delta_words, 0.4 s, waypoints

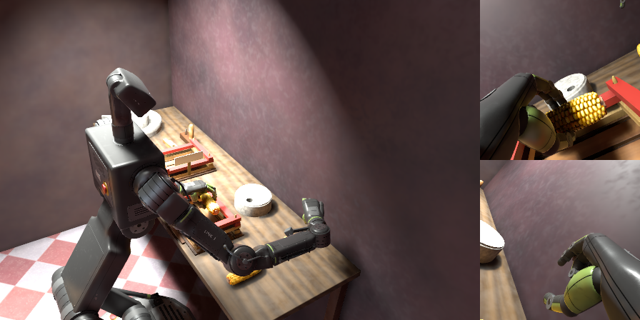R 299 995 1216, 6 73 68, -7 -68 73, 30, tips 15 16 124, 15 78 126, 6 43 74, -10 41 66, -22 39 60. L -81 1060 1338, 53 84 11, -72 51 -47, 38, tips 15 -19 124, 23 -72 125, 7 -73 125, -10 -42 56, -22 -41 52. Base. Camera 1175, 3 53 84, 100 -5 0

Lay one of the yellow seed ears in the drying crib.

R right 0 open 1t500500500i500500500m500500500r500500500l500500500 L down 58 near 1 tipnear 3 tipleft 4 close 14t501487497i499506499m499507498r500500500l501500500 B500500501
